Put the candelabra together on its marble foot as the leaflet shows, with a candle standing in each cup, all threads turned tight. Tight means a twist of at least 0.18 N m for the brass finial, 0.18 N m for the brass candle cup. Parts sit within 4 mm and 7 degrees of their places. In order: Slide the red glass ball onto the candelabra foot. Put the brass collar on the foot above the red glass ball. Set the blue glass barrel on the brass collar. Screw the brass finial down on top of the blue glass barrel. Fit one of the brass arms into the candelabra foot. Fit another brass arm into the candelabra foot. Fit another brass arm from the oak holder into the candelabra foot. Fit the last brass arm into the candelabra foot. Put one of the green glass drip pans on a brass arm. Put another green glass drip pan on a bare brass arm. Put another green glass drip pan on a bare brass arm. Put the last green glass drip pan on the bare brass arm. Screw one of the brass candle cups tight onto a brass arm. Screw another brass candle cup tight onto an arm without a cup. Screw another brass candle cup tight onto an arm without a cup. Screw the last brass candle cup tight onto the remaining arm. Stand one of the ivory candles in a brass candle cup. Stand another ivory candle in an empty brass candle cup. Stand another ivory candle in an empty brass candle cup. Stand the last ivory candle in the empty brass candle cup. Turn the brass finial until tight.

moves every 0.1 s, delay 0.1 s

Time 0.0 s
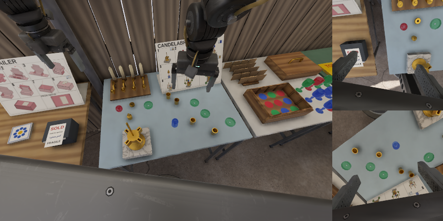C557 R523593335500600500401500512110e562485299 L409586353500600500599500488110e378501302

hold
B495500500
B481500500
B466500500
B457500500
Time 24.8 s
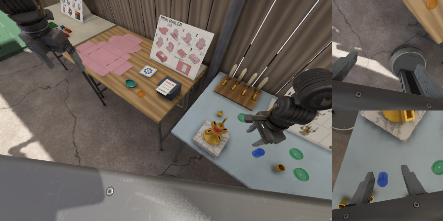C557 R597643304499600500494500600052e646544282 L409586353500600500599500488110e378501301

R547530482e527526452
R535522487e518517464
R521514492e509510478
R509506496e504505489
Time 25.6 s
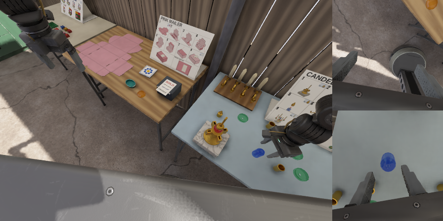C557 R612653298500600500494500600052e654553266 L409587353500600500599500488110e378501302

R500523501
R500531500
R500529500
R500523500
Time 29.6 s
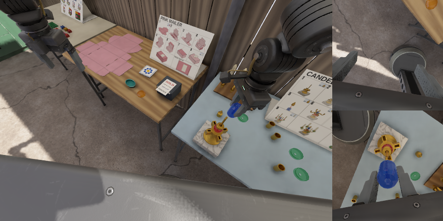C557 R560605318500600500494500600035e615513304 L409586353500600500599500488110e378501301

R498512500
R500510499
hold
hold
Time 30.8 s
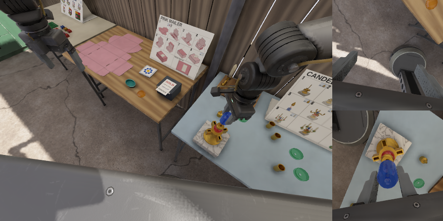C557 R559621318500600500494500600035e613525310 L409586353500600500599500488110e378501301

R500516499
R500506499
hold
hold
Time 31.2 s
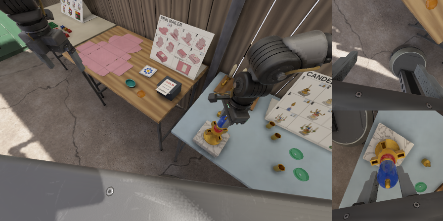C557 R559625318500600500494500600035e613529311 L409586353500600500599500488110e378501302

R500501500
hold
R500501500500500499513
hold
hold
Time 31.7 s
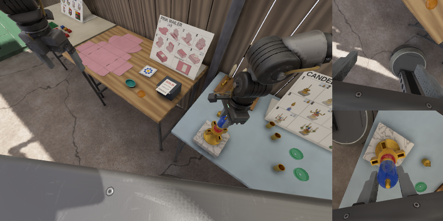C557 R559625318501600500494500600048e612528312 L409586353500600500599500488110e378501302

hold
R500494500
R500482499
R505470501
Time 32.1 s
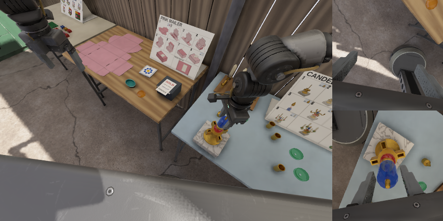C557 R559623318501600500494500600048e612527311 L409586353500600500599500488110e378501301

R514463504500499501500
R527476508500498501496
R541502512500497500500
R547529516500496500500e530522485
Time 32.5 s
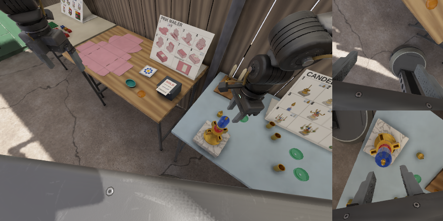C557 R568614321500600500492500600044e622522303 L409586353500600500599500488110e378501302

R543543521499496500500
R533548528500497500500
R522549534500497500500
R512550539501497500500
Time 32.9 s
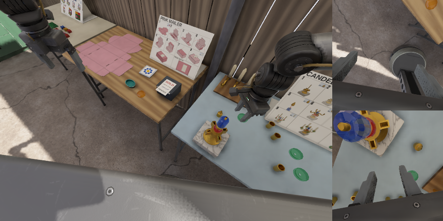C557 R582632330500600499487501599044e627535302 L409587353500600500599500488110e377501302

R502548543501497500500
R496545545501497500500
R491541545501497500500
R489535539501497500500
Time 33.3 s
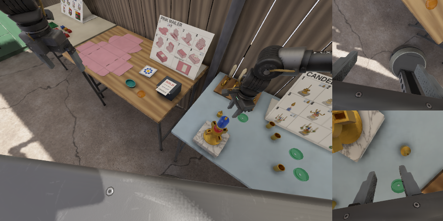C557 R582649346500600499483501599044e619547311 L409587353500600500599500488110e377501301

R490526530
R493515518501498500500
R496507509501499500500
hold
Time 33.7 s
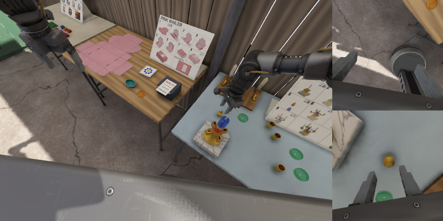C557 R579657355500600500481500598044e612553315 L409587353500600500599500488110e378501301

hold
hold
R499513500
R500527500
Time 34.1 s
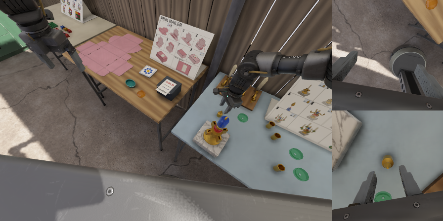C557 R579658355500600500481500598044e611554316 L409587353500600500599500488110e378501302

R500538499
R500536501
R500528500
R500518500500500500460
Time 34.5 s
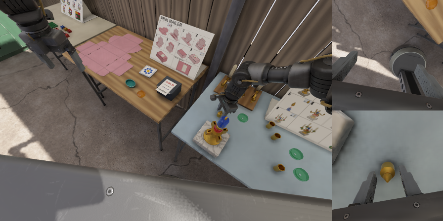C557 R579671355500600500481500598044e608563317 L409587353500600500599500488110e377501301

R500508500500500500460
R499503500500500500460
R500500500501500500467
hold
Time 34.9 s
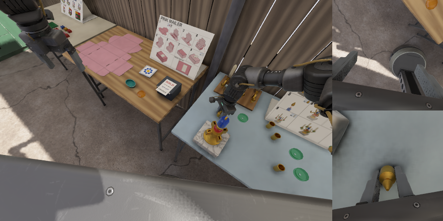C557 R579673355500600500481500598028e607565317 L409587353500600500599500488110e378501302

hold
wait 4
R497488494500495500500
R494474488500490500500
R489455481500482500500e512461497
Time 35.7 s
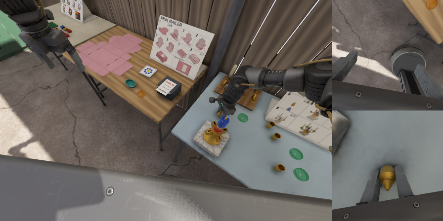C557 R578671354500600500478500597027e609561316 L409587353500600500599500488110e378501301

R487443476500478500500e511452496 Le500501500
R485437472499475500500
R484436471499474500500
R484436472499474500500
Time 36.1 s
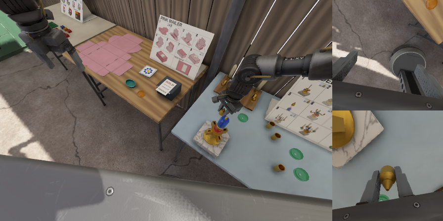C557 R574650345500600501451499587027e614543314 L409586353500600500599500488110e378501302

R484436472500474500500
R485436472500474500500
R484437471499474500500e498450485
R484439471499475499500e496451484
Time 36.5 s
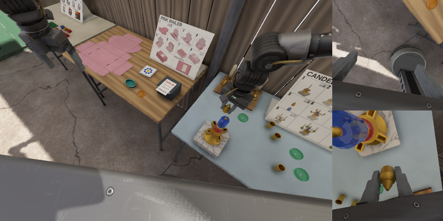C557 R568626334500600502424499565027e615524308 L409586353500600500599500488110e378501302

R484444471499476499500e495455483
R486461476499480500500e496470487
R489480482499486500500e496484494
R494494490499493500500e497494499
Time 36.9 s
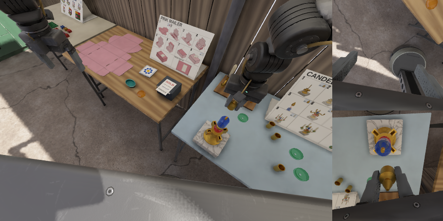C557 R562608324500600501409500541027e614512304 L409586353500600500599500488110e378501302

Re499497500
hold
hold
hold
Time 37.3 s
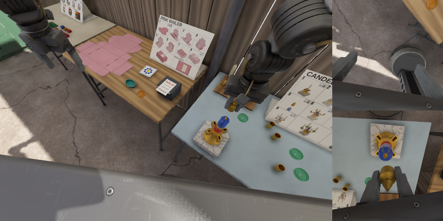C557 R561607323500600500407500537027e613511303 L409587353500600500599500488110e377501301

R496507491
R494514484501500500500
R494518484
R496515491
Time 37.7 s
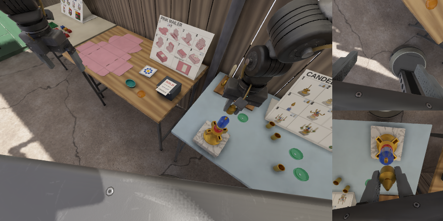C557 R560611319500600501407500537027e612514305 L409587353500600500599500488110e377501302

R499513497
R500510500
R500509500
R500509500500504500500
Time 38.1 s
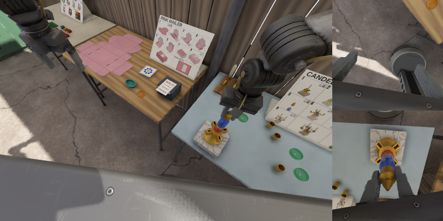C557 R559615318500600501407500537028e612516307 L409587353500600500599500488110e378501302

R501509500499523501500e497505502
R501508502499546501500
R501505502500561501500
R500501501500565500500
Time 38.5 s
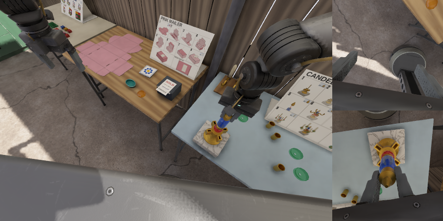C557 R559617317500600500428500569027e612517308 L409586353500600500599500488110e378501301

R500501501501565499500e497500502
R501501501500565500500
R501501501500566500500
R501501501500566500500e500500500
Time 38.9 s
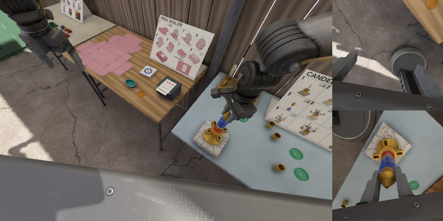C557 R559617318501600500505500600027e612518308 L409586353500600500599500488110e378501302

R501501500500566500500
R501501500500565500500
R501501499500565500500e501501500
R501501499500566499500
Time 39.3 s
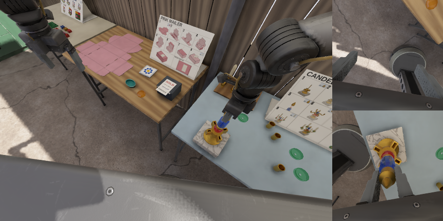C557 R559617318500600500579500561027e612518308 L409586353500600500599500488110e378501302

R501501499500565499500
R501501499499566500500e501501499
R500501498499566501500
R500501498499566500500
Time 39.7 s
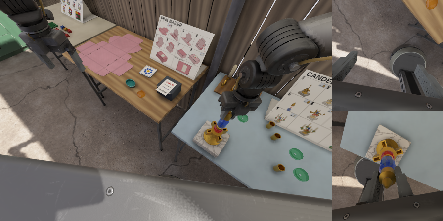C557 R559617318500600500598500480027e613518307 L409587353500600500599500488110e378501301

R500501498499565500500
R499501498499565500500e501503501
R499501498500566500500
R499501498500566500500e500500500
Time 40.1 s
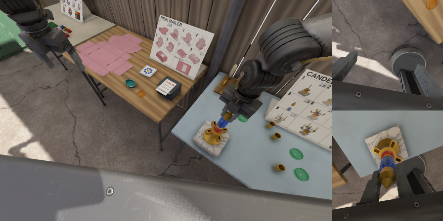C557 R560617318500600500549500413027e613519308 L409586353500600500599500488110e377501302

R498501499500565501500
R498501499500565501500e500500500
R498501499500565501500
R498501499500565501500e499501501
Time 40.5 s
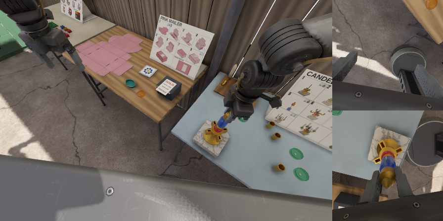C557 R560617318500600501465501406027e613519308 L409586353500600500599500488110e377501302

R498502500500565501500
R498502500500561501500e499501501
R498502500500541501500
R499502501500520501500
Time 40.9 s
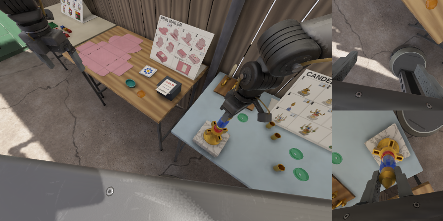C557 R560617318500600501408501461027e612519308 L409586353500600500599500488110e377501302

hold
hold
R499502501500499501510
R499502501500499501508
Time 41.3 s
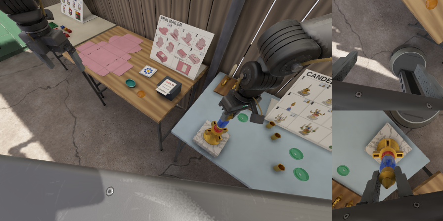C557 R560617318500600501405500470027e613519308 L409586353500600500599500488110e378501302

hold
hold
R500499499500496500500
R500498499500475499500
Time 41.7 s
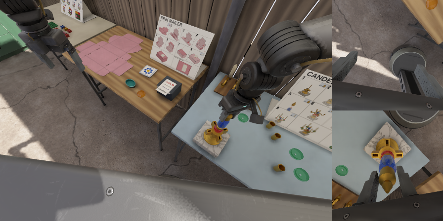C557 R559617318499600501405500469035e613519308 L409586353500600500599500488110e378501301

R500497500500452499500e497496500
R500498501500436499500
R500499501500432500500
R500500500499431500500e499499500
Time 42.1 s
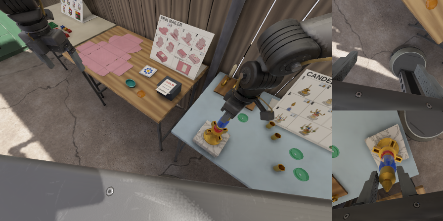C557 R559617318500600501441501419035e613519308 L409586353500600500599500488110e378501302

R500500500500432500500
R500500500500432500500
R500500499500432500500e499499500
R500500500500432500500
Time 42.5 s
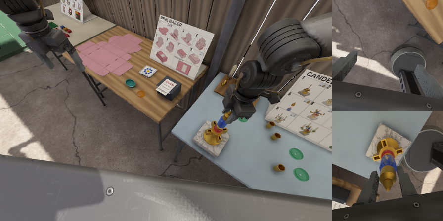C557 R559617318500600500526500403035e613519308 L409586353500600500599500488110e378501302

R500500500500432500500
R501501500500432500500e499500500
R501500500500433500500
R500500500501433500500
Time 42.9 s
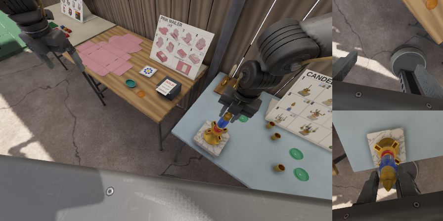C557 R559617318500600500592500460035e612518308 L409586353500600500599500488110e378501302

R500500499501432500500e499499500
R500500499500431500500
R500499500500432500500
R500500500500432500500e499501500
